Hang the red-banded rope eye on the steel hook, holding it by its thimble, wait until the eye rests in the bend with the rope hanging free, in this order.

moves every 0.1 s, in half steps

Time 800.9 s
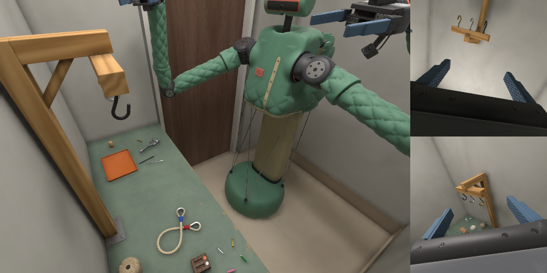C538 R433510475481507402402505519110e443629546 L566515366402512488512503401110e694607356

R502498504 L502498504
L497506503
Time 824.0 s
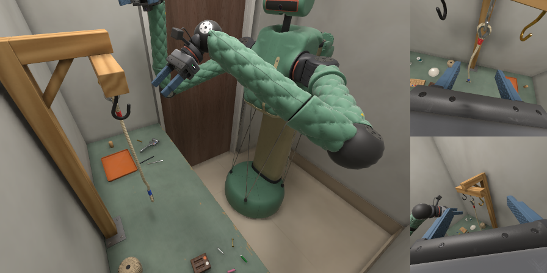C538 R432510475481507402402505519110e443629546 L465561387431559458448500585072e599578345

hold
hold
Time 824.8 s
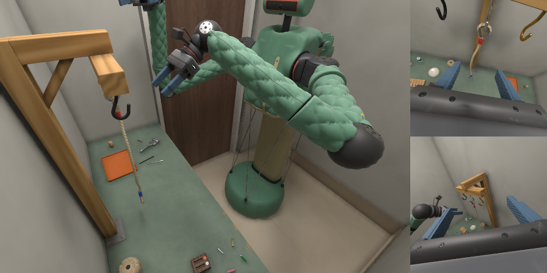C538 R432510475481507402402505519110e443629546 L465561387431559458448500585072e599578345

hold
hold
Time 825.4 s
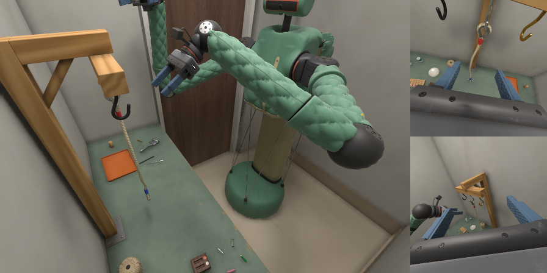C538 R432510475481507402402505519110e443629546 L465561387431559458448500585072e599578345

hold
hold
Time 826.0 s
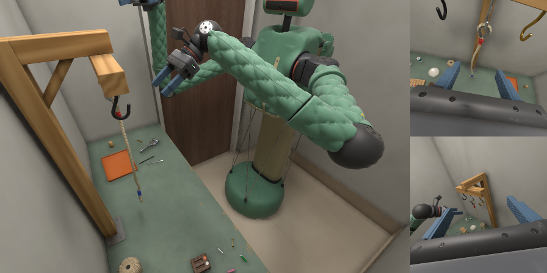C538 R432510475481507402402505519110e443629546 L465561387431559458448500585072e599578345

hold
hold
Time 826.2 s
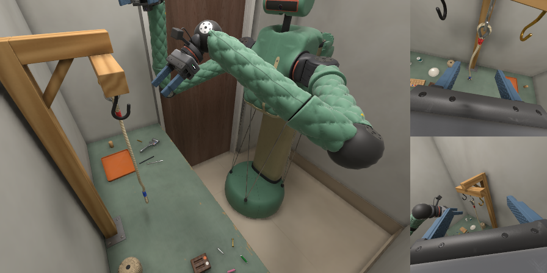C538 R432510475481507402402505519110e443629546 L465561387431559458448500585072e599578345

hold
hold
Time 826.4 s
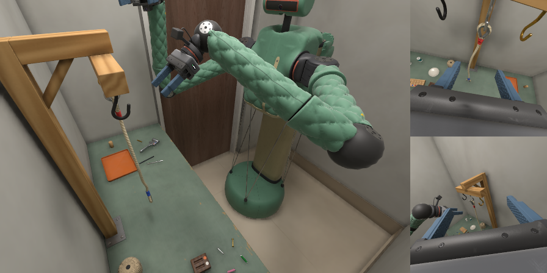C538 R432510475481507402402505519110e443629546 L465561387431559458448500585072e599578345

hold
hold
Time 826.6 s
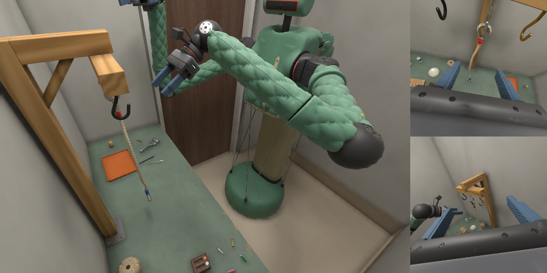C538 R432510475481507402402505519110e443629546 L465561387431559458448500585072e599578345

hold
hold
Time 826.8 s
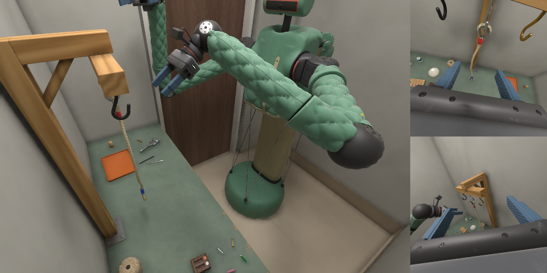C538 R432510475481507402402505519110e443629546 L465561387431559458448500585072e599578345

hold
hold
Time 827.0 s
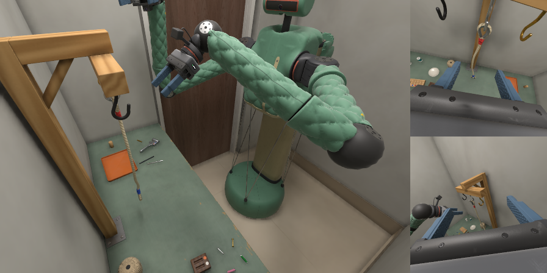C538 R432510475481507402402505519110e443629546 L465561387431559458448500585072e599578345

hold
hold
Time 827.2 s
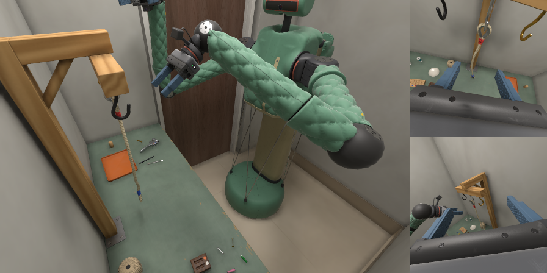C538 R432510475481507402402505519110e443629546 L465561387431559458448500585072e599578345

hold
hold
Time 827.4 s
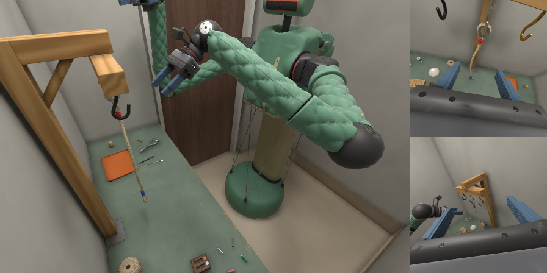C538 R432510475481507402402505519110e443629546 L465561387431559458448500585072e599578345

hold
hold
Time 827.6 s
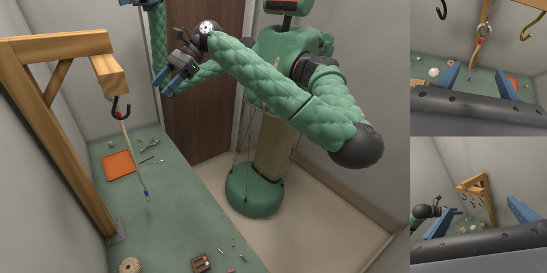C538 R432510475481507402402505519110e443629546 L465561387431559458448500585072e599578345

hold
hold
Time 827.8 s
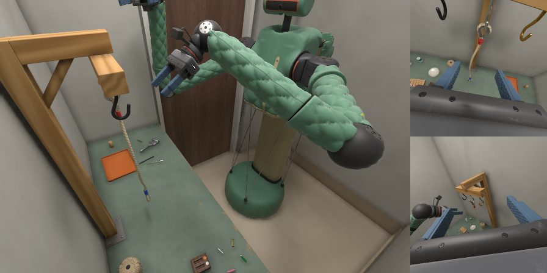C538 R432510475481507402402505519110e443629546 L465561387431559458448500585072e599578345

hold
hold
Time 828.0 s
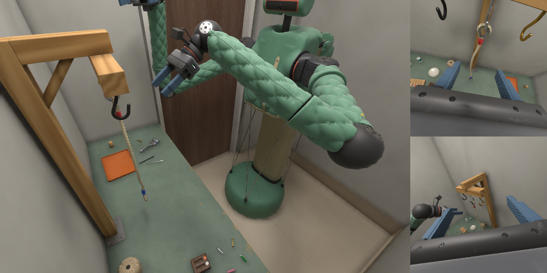C538 R432510475481507402402505519110e443629546 L465561387431559458448500585072e599578345

hold
hold
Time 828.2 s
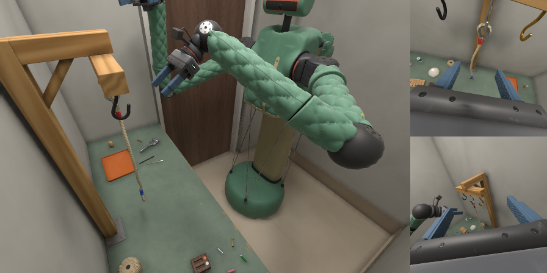C538 R432510475481507402402505519110e443629546 L465561387431559458448500585072e599578345

hold
hold
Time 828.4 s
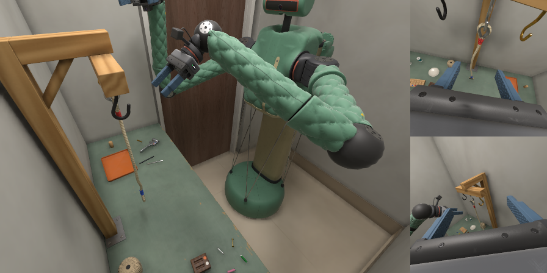C538 R432510475481507402402505519110e443629546 L465561387431559458448500585072e599578345

hold
hold
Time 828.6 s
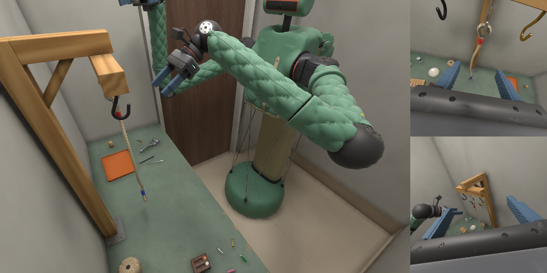C538 R432510475481507402402505519110e443629546 L465561387431559458448500585072e599578345

hold
hold
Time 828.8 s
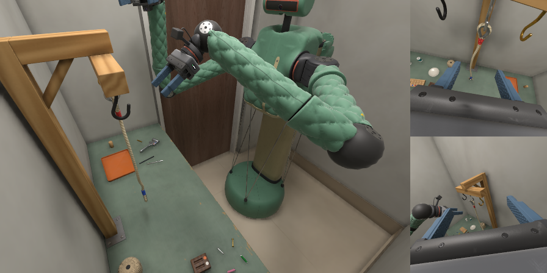C538 R432510475481507402402505519110e443629546 L465561387431559458448500585072e599578345

hold
hold
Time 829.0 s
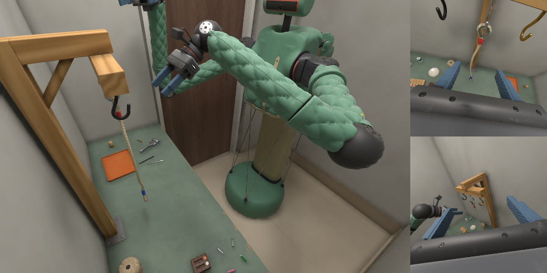C538 R432510475481507402402505519110e443629546 L465561387431559458448500585072e599578345

hold
hold
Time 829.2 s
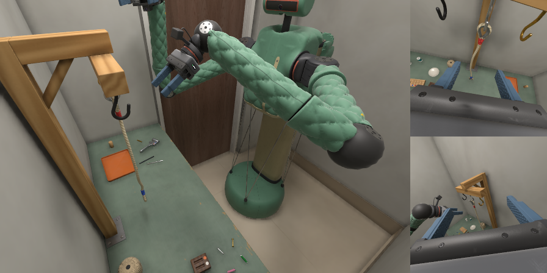C538 R432510475481507402402505519110e443629546 L465561387431559458448500585072e599578345

hold
hold
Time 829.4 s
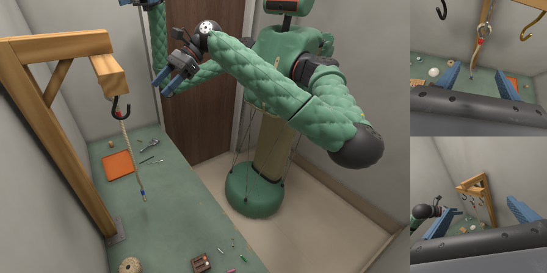C538 R432510475481507402402505519110e443629546 L465561387431559458448500585072e599578345

hold
hold
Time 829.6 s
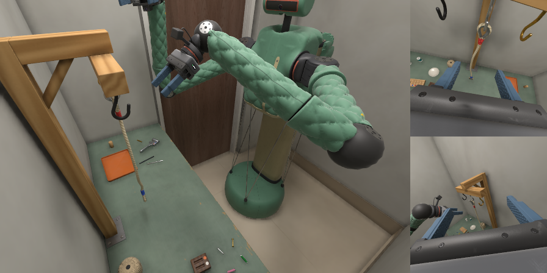C538 R432510475481507402402505519110e443629546 L465561387431559458448500585072e599578345

hold
hold
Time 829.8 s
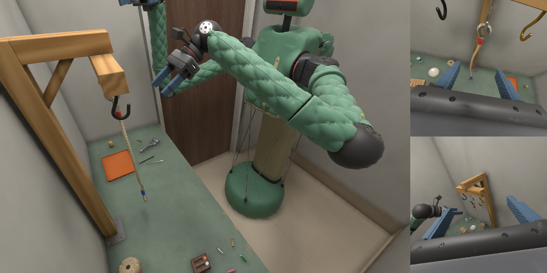C538 R432510475481507402402505519110e443629546 L465561387431559458448500585072e599578345

hold
hold
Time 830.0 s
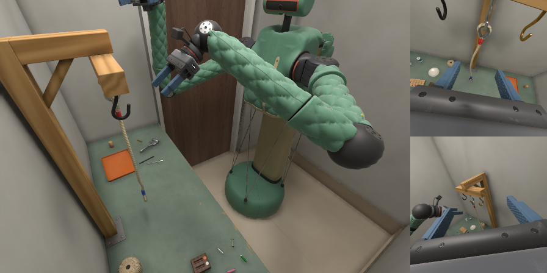C538 R432510475481507402402505519110e443629546 L465561387431559458448500585072e599578345

hold
hold
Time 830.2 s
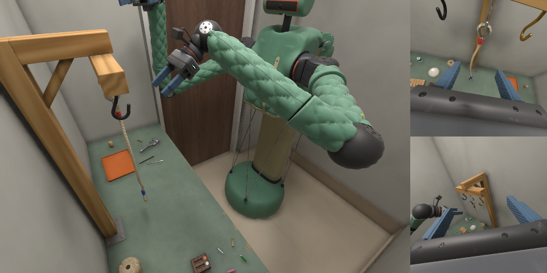C538 R432510475481507402402505519110e443629546 L465561387431559458448500585072e599578345

hold
hold
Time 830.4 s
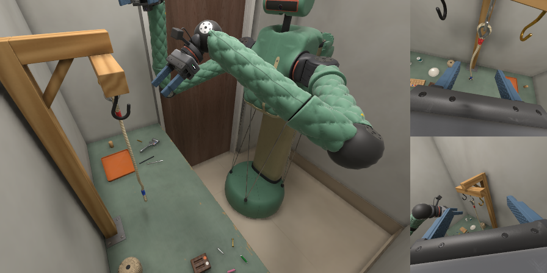C538 R432510475481507402402505519110e443629546 L465561387431559458448500585072e599578345

hold
hold
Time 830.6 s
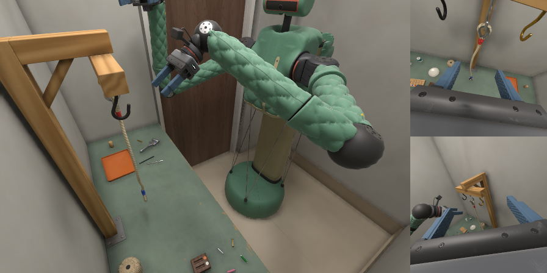C538 R432510475481507402402505519110e443629546 L465561387431559458448500585072e599578345

hold
hold
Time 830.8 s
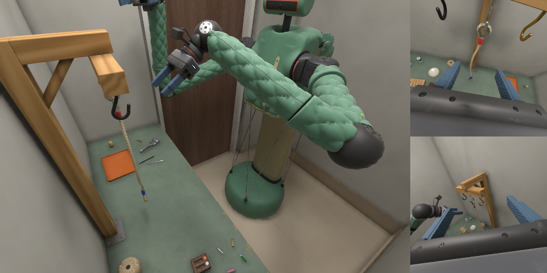C538 R432510475481507402402505519110e443629546 L465561387431559458448500585072e599578345

hold
hold
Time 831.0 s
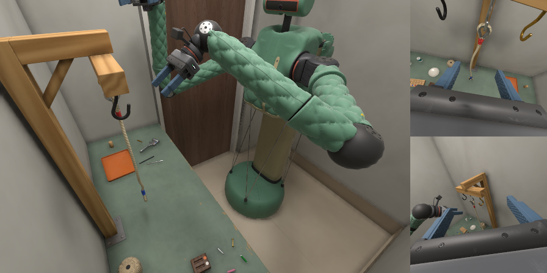C538 R432510475481507402402505519110e443629546 L465561387431559458448500585072e599578345

hold
hold
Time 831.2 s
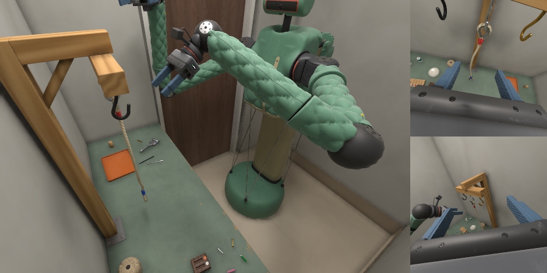C538 R432510475481507402402505519110e443629546 L465561387431559458448500585072e599578345

done
